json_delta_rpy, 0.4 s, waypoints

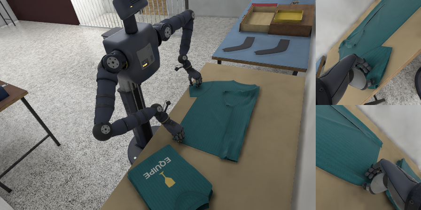R 395 -154 16, 1 0 -100, 99 11 1, 21, tips 15 28 125, 21 64 126, 4 63 125, -12 64 121, -28 66 109. L 238 327 16, 1 0 -100, -100 10 -1, 25, tips 14 -26 125, 21 -66 125, 4 -67 125, -13 -64 122, -28 -70 110. Base. Camera 859 -744 942, -53 54 -66, 79 59 -15

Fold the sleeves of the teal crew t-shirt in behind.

{"right": {"position": {"x": 4.8, "y": 0.4, "z": -3.0}, "rotation": {"roll": -0.1, "pitch": 0.4, "yaw": 0.0}, "grip": 0.03, "thumb": {"thumb_x": 0.1, "thumb_y": 8.9, "thumb_z": -0.4}, "index": {"index_x": 0.0, "index_y": -11.6, "index_z": -0.9}, "middle": {"middle_x": 0.0, "middle_y": -8.3, "middle_z": 0.0}, "ring": {"ring_x": 0.0, "ring_y": -8.2, "ring_z": 0.0}, "little": {"little_x": 0.7, "little_y": -8.2, "little_z": 0.0}}, "left": {"position": {"x": 5.4, "y": -0.4, "z": -1.9}, "rotation": {"roll": 0.0, "pitch": 0.2, "yaw": 0.0}, "grip": 0.11, "thumb": {"thumb_x": 0.4, "thumb_y": -7.9, "thumb_z": 0.1}, "index": {"index_x": 0.0, "index_y": 8.2, "index_z": 0.1}, "middle": {"middle_x": 0.0, "middle_y": 7.7, "middle_z": 0.6}, "ring": {"ring_x": 0.0, "ring_y": 9.9, "ring_z": 0.1}, "little": {"little_x": -0.1, "little_y": 9.5, "little_z": 0.0}}}
